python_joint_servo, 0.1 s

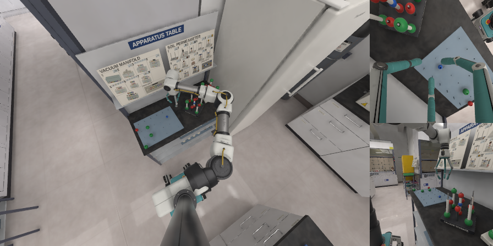R joints 92 42 -91 91 91 -90 -64, 643 -240 218, 1 1 -100, -38 92 1, 50, tips 0 -31 199, 27 16 199, -27 16 199. Torso joints 456. Base. Camera 36 -37 1110, 39 -19 -90, -45 -89 0
arm.servo_j([1.614, 0.740, -1.587, 1.583, 1.596, -1.569, -1.122])
arm.gripper.move(0.050)
arm.move_thumb(0.000, -0.031, 0.199)
arm.move_index(0.027, 0.016, 0.199)
arm.move_middle(-0.027, 0.016, 0.199)
torso.move(0.456)
base.move(0.000, 0.000, 0.000)

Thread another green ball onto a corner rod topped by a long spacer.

arm.servo_j([1.612, 0.641, -1.569, 1.595, 1.598, -1.582, -1.012])
arm.move_index(0.027, 0.015, 0.199)
